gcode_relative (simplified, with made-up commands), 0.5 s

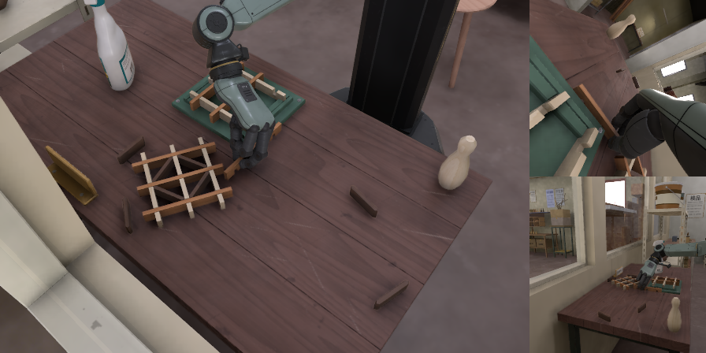R 665 -73 24, 44 -1 -90, 14 99 6, 5, tips 20 42 149, 31 66 151, 8 67 149, -14 48 80. Base. Camera 1151 296 777, -50 -33 -80, -52 85 -2

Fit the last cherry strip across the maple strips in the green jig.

G91 G1 X-9.9 Y-4.6 Z50.8 A0.0 B0.2 C0.0 S0.0
M100 (thumb) 2.9 20.5 -9.9
M100 (index) -2.7 -10.4 -4.6
M100 (middle) -0.7 -9.8 -4.6
M100 (ring) 0.0 0.1 -4.6
